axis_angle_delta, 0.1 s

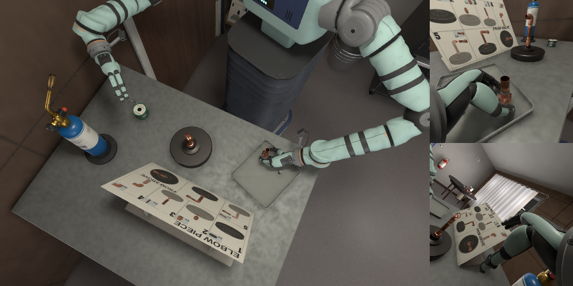R 576 -172 270, 21 53 -82, 33 75 57, 81, tips 13 -10 103, 18 89 104, 3 90 105. L 355 258 18, -9 -66 -74, -99 14 0, 24, tips 13 -15 105, 13 -65 105, 5 -37 62. Base. Camera 689 314 979, -23 -22 -95, -68 74 -1

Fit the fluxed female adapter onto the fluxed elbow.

right position: 0.0 0.0 0.0; thumb: 0.0 0.0 0.0; index: 0.0 0.0 0.0; middle: 0.0 0.0 0.0
left position: 0.0 0.0 0.0; gripper: 1.6; thumb: 0.0 -0.5 0.0; index: 0.0 0.5 0.0; middle: 0.0 0.0 0.0
base: 0.0 0.0 0.0
